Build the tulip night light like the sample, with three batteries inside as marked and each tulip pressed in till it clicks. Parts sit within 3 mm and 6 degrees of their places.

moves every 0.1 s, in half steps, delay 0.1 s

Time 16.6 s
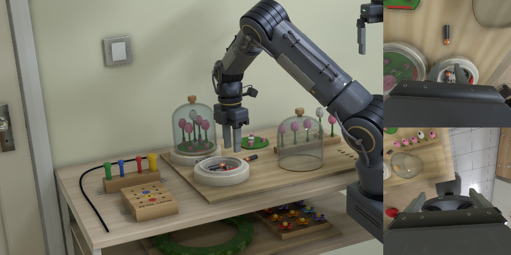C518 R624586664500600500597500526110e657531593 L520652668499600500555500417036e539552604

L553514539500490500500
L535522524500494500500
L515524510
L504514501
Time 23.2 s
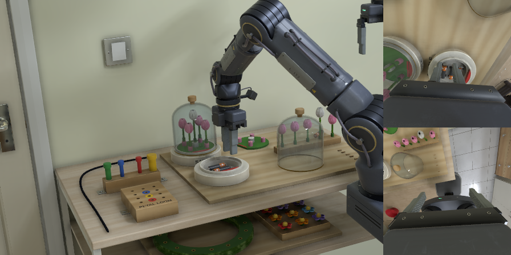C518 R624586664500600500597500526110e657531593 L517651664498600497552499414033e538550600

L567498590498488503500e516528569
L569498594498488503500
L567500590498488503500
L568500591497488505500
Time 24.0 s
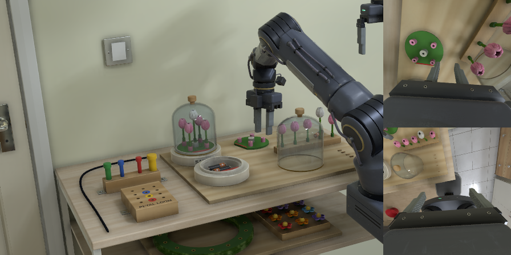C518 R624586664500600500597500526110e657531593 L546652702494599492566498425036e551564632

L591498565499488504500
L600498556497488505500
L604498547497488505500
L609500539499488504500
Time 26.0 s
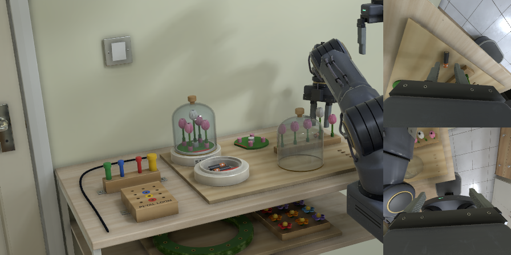C518 R624586664500600500597500526110e657531593 L592657724490599486580500440036e587587655

hold
L497516501
L493532503
L494538501
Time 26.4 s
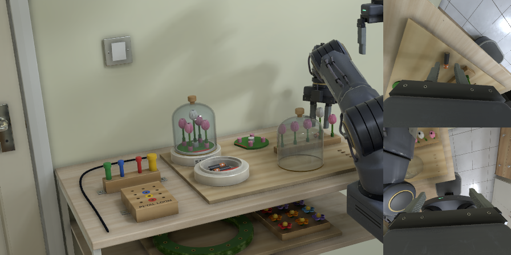C518 R624586664500600500597500526110e657531593 L592659725490599486580500440036e587588656

L500530500
L501516498
hold
hold
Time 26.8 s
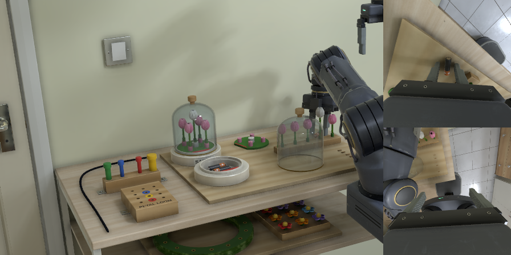C518 R624586664500600500597500526110e657531593 L591665725490598486580500440036e587592657

L502498497500500500464
hold
hold
hold
hold
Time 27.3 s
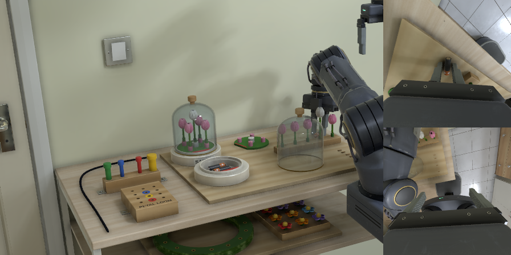C518 R624586664500600500597500526110e657531593 L591665725490598486580500440016e587592656

hold
hold
hold
L496476495500492500500
L487456491500482500500
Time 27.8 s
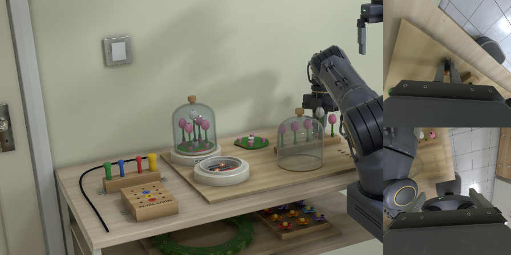C518 R624586664500600500597500526110e657531593 L591665725490598486580500440013e587592657

L454458478500460500500
L421476463500440500500
L401486456500430500500
L396488453500426500500e415466468
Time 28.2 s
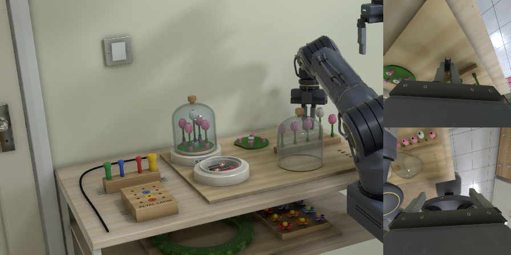C518 R624586664500600500597500526110e657531593 L579657720495599484595500470013e580584654

L400488451500428500500
L402486445500426500500
L411486436499426502500
L416488428499426502500
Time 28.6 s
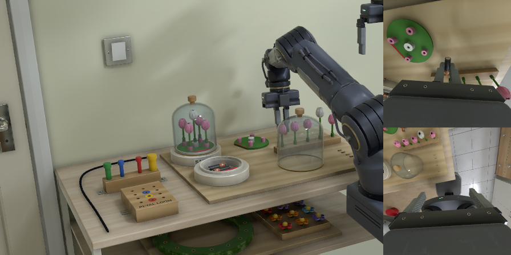C518 R624586664500600500597500526110e657531593 L558655709504599483597500523013e563575645

L424488421500426500500
L428488414500426500500
L434486409500426500500
L443486407498428499500
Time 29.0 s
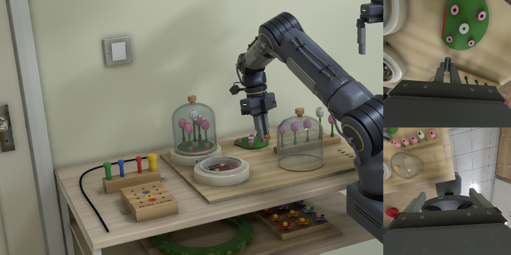C518 R624586664500600500597500526110e657531593 L542653692512599488571500570013e551564632

L443486403498426499500
L445488407500428500500
L444488405500428500500
L444486405500428500500
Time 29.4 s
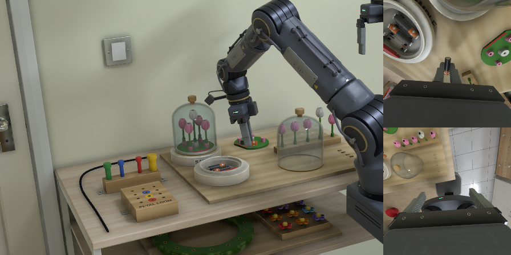C518 R624586664500600500597500526110e657531593 L529651672517598496525500597013e546552615

L440486403499426502500
L444488408499428502500
L449496416500436500500
L457504429500446500500
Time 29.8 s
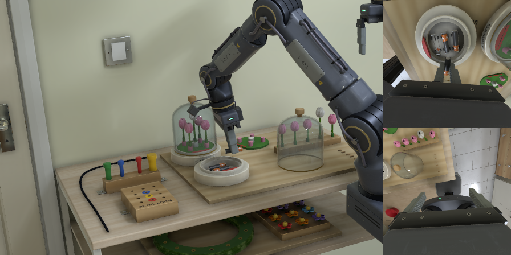C518 R624586664500600500597500526110e657531593 L517649653517598505472500596013e546545601

L473516455498468499500
L491524482
L499520494499500502500
hold
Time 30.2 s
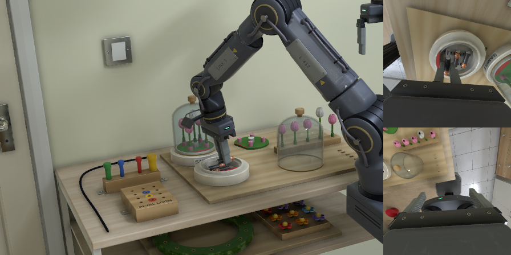C518 R624586664500600500597500526110e657531593 L512653645516598507454501589013e544544597

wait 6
L503498499
hold
hold
L503516499
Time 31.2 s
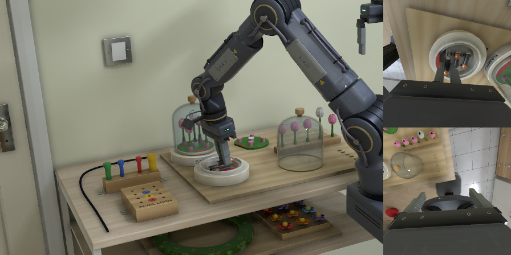C518 R624586664500600500597500526110e657531593 L512653645516599507455501589013e544544598

L503532499500498500500
L503536499
L501526498
L502518497502500501500
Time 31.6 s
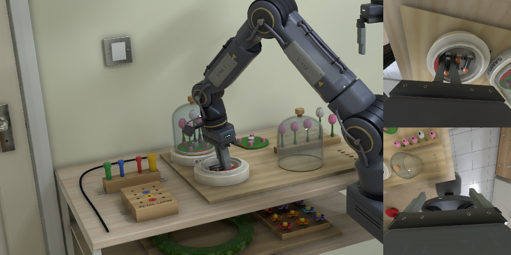C518 R624586664500600500597500526110e657531593 L512659645516598507454501589013e542547600

L502514497e487510498
L502518497
L501520498
hold
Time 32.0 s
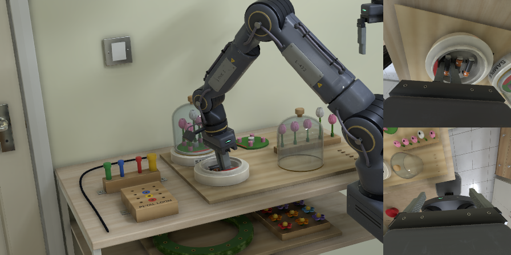C518 R624586664500600500597500526110e657531593 L512662645515598508454500589013e540548600

hold
hold
L503506499
L503500499500500500510
L503498499500500500505
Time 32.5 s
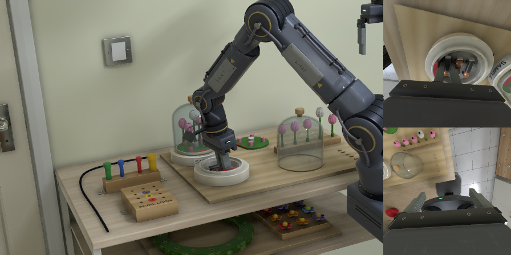C518 R624586664500600500597500526110e657531593 L512662645515598508454500589013e540548600

hold
L503498499
L503494499
L504476498
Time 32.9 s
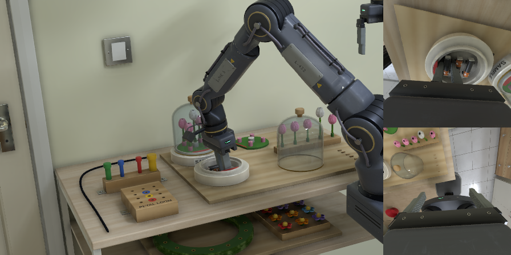C518 R624586664500600500597500526110e657531593 L512662645515598508454500589018e541548600

L503454502500504500500
L509434518502520501500
L518430541503540502514
L529450574505556506500
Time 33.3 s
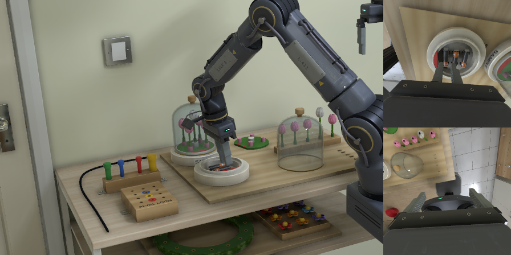C518 R624586664500600500597500526110e657531593 L513652648516598507463499593018e543545598

L538480599505562506500
L540496610504564505500
L539496609504564508500
L540496610505566511500
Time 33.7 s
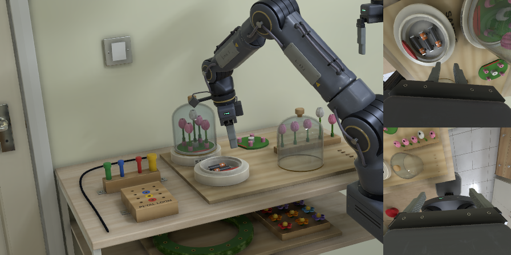C518 R624586664500600500597500526110e657531593 L520647669514599504507495600032e544548606

L542496609505564511500
L542496609503564509500
L540496610503564509500
L539496609502562511500
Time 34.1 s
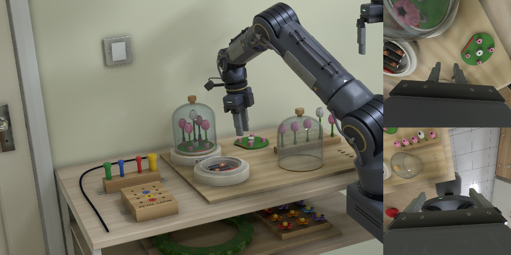C518 R624586664500600500597500526110e657531593 L528647692508600500553495585032e547556621

L537500605502560511500
L532520588502548511500
L521540558502530508500
L513542531502514504500
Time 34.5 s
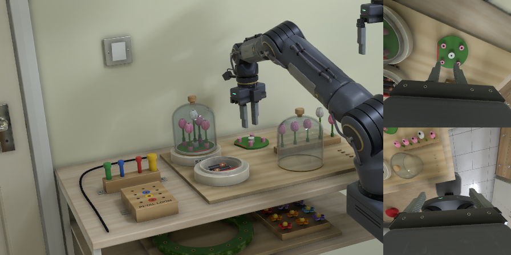C518 R624586664500600500597500526110e657531593 L535650712501600499581500558032e553570637

L505532511502504501500
L502516501
hold
hold
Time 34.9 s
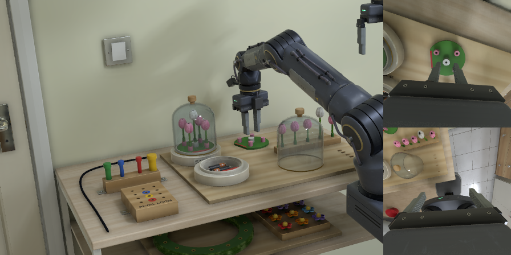C518 R624586664500600500597500526110e657531593 L536656715500600500583500555032e555576642

hold
hold
L498516499
L496532499
L498536499
